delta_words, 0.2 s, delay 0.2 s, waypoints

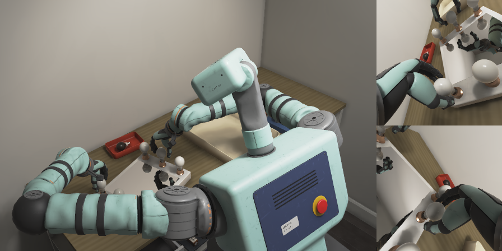R -129 901 1077, 1 100 0, -85 1 53, 45, tips 14 11 104, 18 68 105, 4 68 105. L -324 900 929, -1 100 -1, -23 -1 -97, 45, tips 13 -11 104, 18 -68 106, 3 -68 105. Base. Camera 995, -2 59 81, 100 4 0

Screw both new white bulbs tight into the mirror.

R right 0 ccw 41 open 1t499500500i500500500m500500500 L right 1 near 1 tipaway 1 ccw 40 open 1t500501500i501499500m500499500 B500500500
